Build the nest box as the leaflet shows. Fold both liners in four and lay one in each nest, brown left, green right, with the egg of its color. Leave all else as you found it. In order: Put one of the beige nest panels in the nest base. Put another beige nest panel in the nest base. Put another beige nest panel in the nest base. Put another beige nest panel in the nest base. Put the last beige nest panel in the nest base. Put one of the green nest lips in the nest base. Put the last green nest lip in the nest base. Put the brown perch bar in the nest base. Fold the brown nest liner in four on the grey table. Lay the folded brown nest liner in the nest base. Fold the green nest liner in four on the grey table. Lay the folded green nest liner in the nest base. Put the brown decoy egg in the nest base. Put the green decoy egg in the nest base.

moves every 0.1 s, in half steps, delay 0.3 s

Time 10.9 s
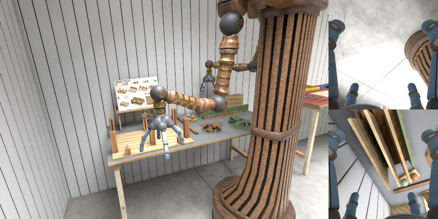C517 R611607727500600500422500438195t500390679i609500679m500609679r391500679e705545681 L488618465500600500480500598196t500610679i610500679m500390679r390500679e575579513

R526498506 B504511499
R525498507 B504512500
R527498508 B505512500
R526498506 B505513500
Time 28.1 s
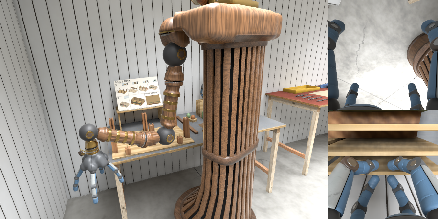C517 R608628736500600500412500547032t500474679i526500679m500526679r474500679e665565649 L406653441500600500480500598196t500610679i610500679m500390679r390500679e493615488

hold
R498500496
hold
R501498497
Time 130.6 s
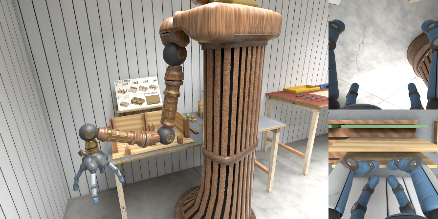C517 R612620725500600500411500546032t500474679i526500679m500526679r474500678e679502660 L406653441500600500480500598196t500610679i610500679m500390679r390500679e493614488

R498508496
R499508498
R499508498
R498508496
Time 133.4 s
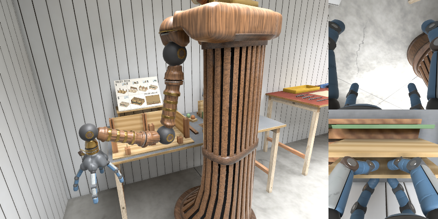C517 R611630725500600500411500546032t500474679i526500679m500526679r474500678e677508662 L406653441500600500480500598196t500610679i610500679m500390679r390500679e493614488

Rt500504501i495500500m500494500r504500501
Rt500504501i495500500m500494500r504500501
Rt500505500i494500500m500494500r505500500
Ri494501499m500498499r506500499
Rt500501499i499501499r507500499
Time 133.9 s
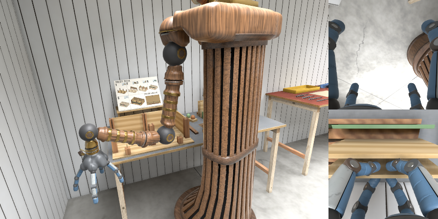C517 R611630725500600500411500546022t500479679i521500679m500521679r477500679e677508662 L406653441500600500480500598196t500610679i610500679m500390679r390500679e493614488

Rt500509496i488501494m501486493r512500494
Rt500520488i472501482m501470481r527499482
Rt500530479i459501468m501458468r538498469
Rt500529478i462504468m504460467r538496468
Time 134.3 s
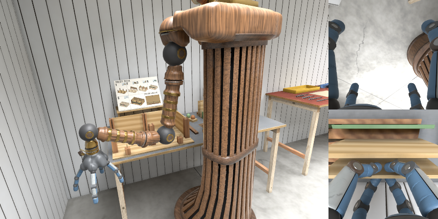C517 R611630725500600500411500546017t500482680i518499680m499519680r482500680e677508662 L406653441500600500480500598196t500610679i610500679m500390679r390500679e493614488

Ri466506471m505461468r538495469
R498496496500498500500t500527480i466506472m506461468
Ri466507473m506461469r537494470
Rr537493470
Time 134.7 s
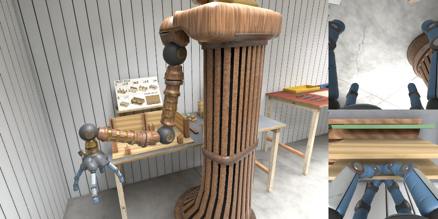C517 R611630725500600500412500547007t500486677i511496676m496513677r486503677e677508662 L406653441500600500480500598196t500610679i610500679m500390679r390500679e493614488

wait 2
R501494497i467508473m507461468r537492469
R501490497
R499482498t499527480i467509473m508461468r537491469
R499474498
R501466497t499527480i467510473r537490469
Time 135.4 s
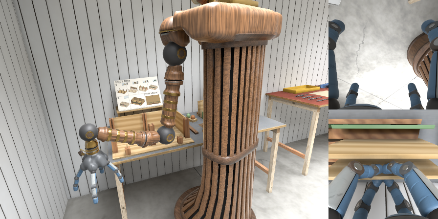C517 R611630725500600500411500546007t500486677i511496676m496513677r486503677e677508662 L406653441500600500480500598196t500610679i610500679m500390679r390500679e493614488

R501462497e504476498
R498456496e500472500
R498450496t499527480i467512473m509461468r537488469e503468497
R501440497e506462493
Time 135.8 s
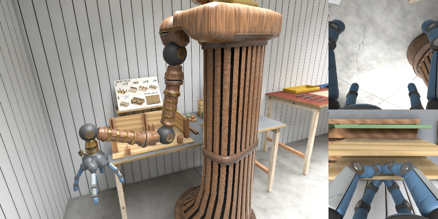C517 R611626725500600500411500546007t500486677i511496676m496513677r486503677e678506661 L406653441500600500480500598196t500610679i610500679m500390679r390500679e493614488

R501432497t499527480i467513473m509461468r537487469e504460494
R499424498t499527480e507458491
R498422496t499527480i467514473m510461468r537486469e503458492
R498422496t499527480e504456490
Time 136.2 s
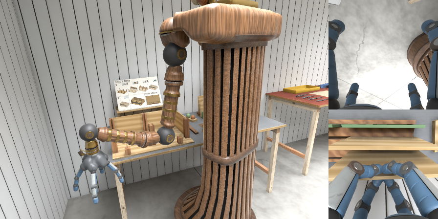C517 R611614725500600500411500546007t500486677i511496676m497513677r486503677e679496659 L406653441500600500480500598196t500610679i610500679m500390679r390500679e493614488

R498422496t498528480e501456491
R499422498t498528480i467515473r537485468e499458492
R499422498t498528480e502460488
R501428497t498528480i467516473m511461468r538484468e500462489
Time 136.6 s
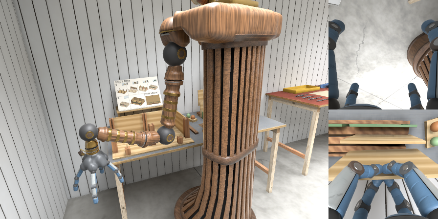C517 R611599725500600500411500546007t500486677i511496676m497513677r486503677e681489657 L406653441500600500480500598196t500610679i610500679m500390679r390500679e493614488

R500438496t498528480e499468492
R499456498t498528480i467517473r538483468e497480497
R499478498t498528480e497490499
R499490498t498528480
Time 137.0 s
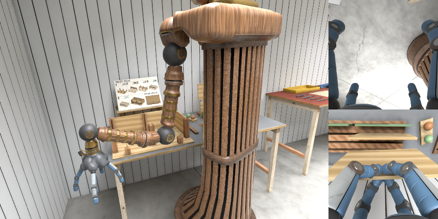C517 R611583725500600500411500546007t500486677i511496676m497513677r486503677e681479654 L406653441500600500480500598196t500610679i610500679m500390679r390500679e493614488

Rt498528480i467518473m512461468r538482468
Rt498528480
Rt498528480i467519473r538481468
Rt498528479r538481467
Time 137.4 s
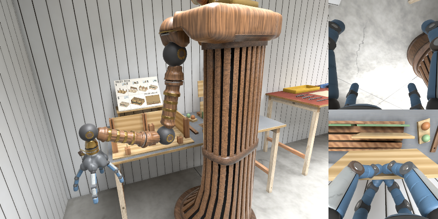C517 R611578725500600500411500546007t500486677i511496676m497513677r486503677e681476654 L406653441500600500480500598196t500610679i610500679m500390679r390500679e493614488

R498496494t498528479m513461467r538480467
R497496493t498528479i467520472
R490496487500496500500t498528479
R480496478500492500500t497528479i467521472r538479467
R467496464500488500500t497528479
R456496453500484500500t497528479i467522472m514461467e490492507
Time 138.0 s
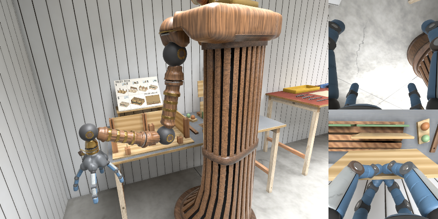C517 R611578724500600500411500546007t500486677i511497676m497513677r486503677e681476654 L406653441500600500480500598196t500610679i610500679m500390679r390500679e493614488

R446496445500480500500t497528479e486488508
R438498435500478500500t497528479e483490511
R432498431500476500500t497528479e480492515
R431496429500476500500t497528479e475494519
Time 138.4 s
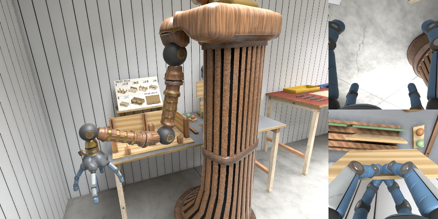C517 R604578718500600500407500538007t500486677i511497676m497513677r486503677e680475654 L406653441500600500480500598196t500610679i610500679m500390679r390500679e493614488

R431496429500476500500t497528479m515460467e473498522
R431496429499474503500t497528479e468494522
R429498430499474503500t497528479
R431498429498474501500t497528479
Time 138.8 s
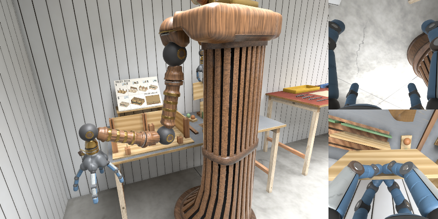C517 R589578704501600500402501521007t500486677i511497676m497513677r486503677e676473657 L406653441500600500480500598196t500610679i610500679m500390679r390500679e493614488

R431498429498474501500t497528479e455502532
R431498429500476500500t497528479m516460467e447496533
R431496429500476500500t497528479r537478467e439498535
R431496429498474501500t497528479e439504535
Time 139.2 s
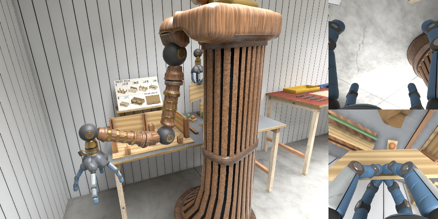C517 R574578689500600500400500501007t500486677i511497676m497513677r486503677e669473662 L406653441500600500480500598196t500610679i610500679m500390679r390500679e493614488

R432498431498474501500t496528479e432504535
R432498431498476501500t496528479e428506535
R430498432501476502500t496528479m517460466e425508534
R429498430501474502500t496528479e418508532
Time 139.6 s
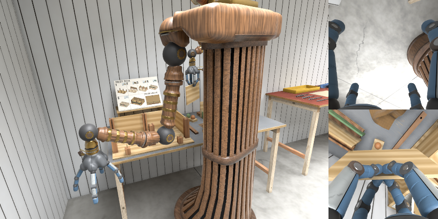C517 R558578673500600500402500482007t500486677i511497676m497513677r486503677e656472670 L406653441500600500480500598196t500610679i610500679m500390679r390500679e493614488

R428498433498476501500t496528479e410508529
R428498437498478501500t496529479e409510526
R425498441498478501500t496529479e403512522
R424498443498480501500t496529479e401512518
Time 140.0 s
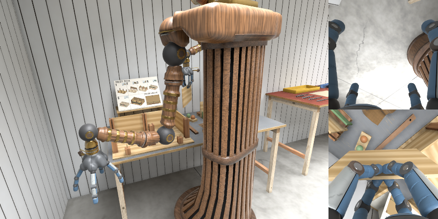C517 R543578659500600501407500464007t500486677i511497676m497513677r486503677e639473677 L406653441500600500480500598196t500610679i610500679m500390679r390500679e493614488

R422500444499480503500t496529479m518460466e399514512
R421500447499480503500t496529478e396518507
R420498449498482501500t496529478e397518502
R420498449498482501500t496529479e399518497
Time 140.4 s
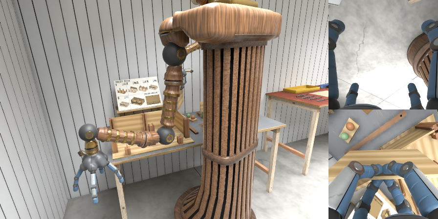C517 R526578645501600500414500449007t500486677i511497676m497513677r486503677e617475682 L406653441500600500480500598196t500610679i610500679m500390679r390500679e493614488

R419500447501482502500t496529479e398516491
R419500447501482502500t496529479e401518487
R420498449499482503500t496529479m519460466e405516481
R420498449499482503500t496529479e408514478
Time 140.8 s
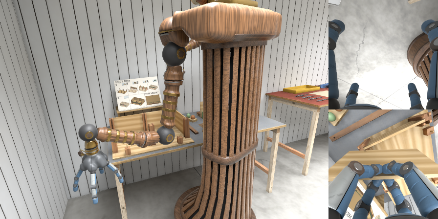C517 R507579634501600499423500437007t500486677i511497676m498513677r486503677e595478683 L406653441500600500480500598196t500610679i610500679m500390679r390500679e493614488

R420500449499482503500t496529479e411518475
R421500451499482503500t496529479e411518468
R423500450499482503500t495529479e416518466
R425498451499482503500t495529478e422520465
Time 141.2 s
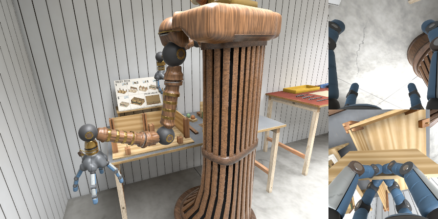C517 R489579623501600499432500427007t500486677i511497676m498513677r486503677e573481679 L406653441500600500480500598196t500610679i610500679m500390679r390500679e493614488

R432500457499484503500t495529478e431518466
R441504462501488502500t495529478m520460465e438516466
R452508468501492502500t495529478e448516470
R461508475499494503500t495529478r537478468e459514474
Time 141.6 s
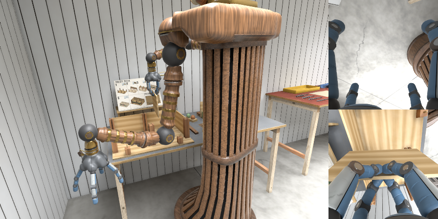C517 R471580612501600498443499418007t500486677i511497676m498513677r486503677e554485671 L406653441500600500480500598196t500610679i610500679m500390679r390500679e493614488

R471508484499496503500t495529478e471516482
R481508491t495529478e479514487
R489504494t495529478
R496502495501500502500t495529478
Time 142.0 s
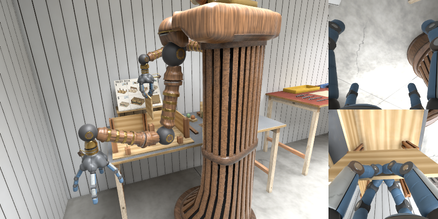C517 R459582605501600498449498414007t500486677i511497676m498513677r486503677e542488664 L406653441500600500480500598196t500610679i610500679m500390679r390500679e493614488

R498500496t495529478
Rt495529478m521460465
Rt495529478
Rt495529478
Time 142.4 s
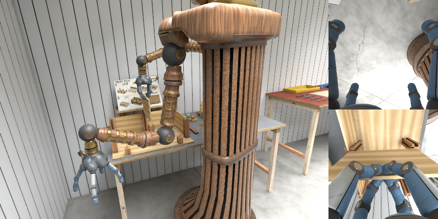C517 R455584603500600498450498414007t500486677i511497676m498513677r486503677e539490662 L406653441500600500480500598196t500610679i610500679m500390679r390500679e493614488

Rt495529478
Rt495529478
Rt495529478
Rt495529478
R504496500t495529478
R505498502t495529478
Rt495529478
Rt495529478
R504496498t495529478
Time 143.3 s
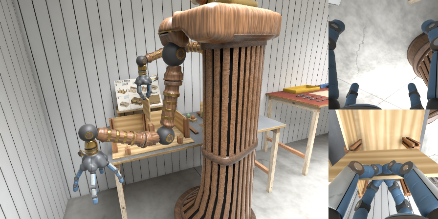C517 R455584603500600498450498414008t500486677i511497676m498513677r486503677e539490662 L406653441500600500480500598196t500610679i610500679m500390679r390500679e493614488

Rt495529478
Rt495529478
Rt495529478
R504500500t495529478
R503504501t495529478
R502506499t494529478
R502504499t494529478
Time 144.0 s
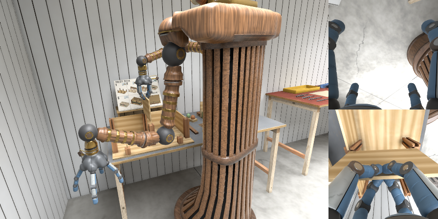C517 R455584603500600498450498414008t500486677i511497676m498513677r486503677e539490662 L406653441500600500480500598196t500610679i610500679m500390679r390500679e493614488

R502504499t494529478
Rt494529477
Rt494529477
Rt494529478
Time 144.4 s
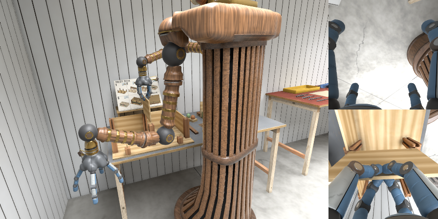C517 R455586603500600498450498414008t500486677i511497676m498513677r486503677e539491662 L406653441500600500480500598196t500610679i610500679m500390679r390500679e493614488

Rt494529478
Rt494529478
Rt494529478i467523472
R503498501t494529478
Rt494529478
R502502499t494529478
R502504499t494529478
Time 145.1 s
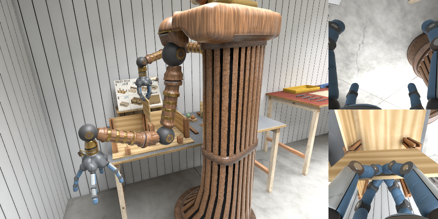C517 R455586603500600498450498414007t500486677i511497676m498513677r486503677e539492662 L406653441500600500480500598196t500610679i610500679m500390679r390500679e493614488

R502506499t494529478
R503506501t494529478
R504506500t494529477r537478467
R504504498t494529477
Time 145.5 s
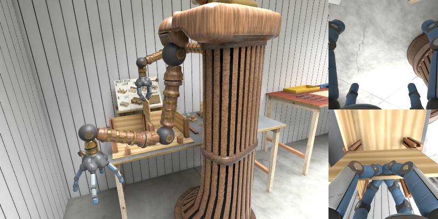C517 R454587603500600498450498414007t500486677i511497676m498513677r486503677e538492662 L406653441500600500480500598196t500610679i610500679m500390679r390500679e493614488

R504504498t494529477
R504506498t494529478
R504506500t494529478
R504506500t494529478
